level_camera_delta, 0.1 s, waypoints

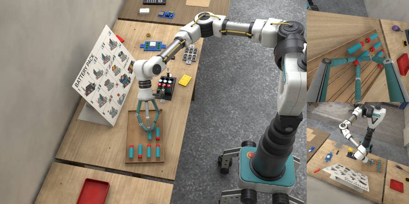R -100 1354 886, 4 76 -65, -84 -32 -44, 19, tips 0 -15 199, 15 9 199, -13 8 200. Base. Camera 2176, -5 79 61, 100 6 0

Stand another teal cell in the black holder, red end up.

R501497500501499500485t500508497i487492496m511493496 B500500500
